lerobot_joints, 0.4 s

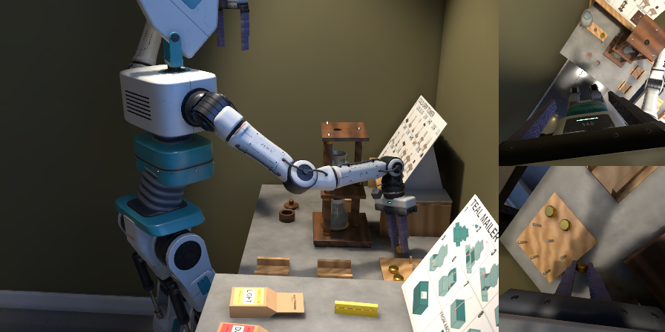R joints 36 39 -9 52 24 -88 -12, 490 -590 757, -1 -22 -97, 8 97 -22, 27. L joints 156 5 -104 67 -26 110 -115, 303 3 1350, 0 0 -100, 0 -100 0, 128. Torso joints 381. Base. Camera -721 -1444 1555, 56 75 -34, 79 -61 -3
{"right_j1.pos": 36.2, "right_j2.pos": 39.2, "right_j3.pos": -9.5, "right_j4.pos": 52.5, "right_j5.pos": 24.2, "right_j6.pos": -87.9, "right_j7.pos": -11.8, "right_grip.pos": 21, "left_j1.pos": 156.1, "left_j2.pos": 5.2, "left_j3.pos": -103.6, "left_j4.pos": 66.5, "left_j5.pos": -26.2, "left_j6.pos": 110.4, "left_j7.pos": -114.6, "left_grip.pos": 100, "t1.pos": 380.9, "forward.pos": 0.0, "left.pos": 0.0, "turn_left.pos": 0.0}

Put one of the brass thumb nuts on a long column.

{"right_j1.pos": 35.5, "right_j2.pos": 44.9, "right_j3.pos": 1.3, "right_j4.pos": 60.6, "right_j5.pos": 34.0, "right_j6.pos": -101.6, "right_j7.pos": -9.3, "right_grip.pos": 14, "left_j1.pos": 156.1, "left_j2.pos": 5.2, "left_j3.pos": -103.6, "left_j4.pos": 66.5, "left_j5.pos": -26.2, "left_j6.pos": 110.4, "left_j7.pos": -114.6, "left_grip.pos": 100, "t1.pos": 380.9, "forward.pos": -0.2, "left.pos": -0.1, "turn_left.pos": 0.0}
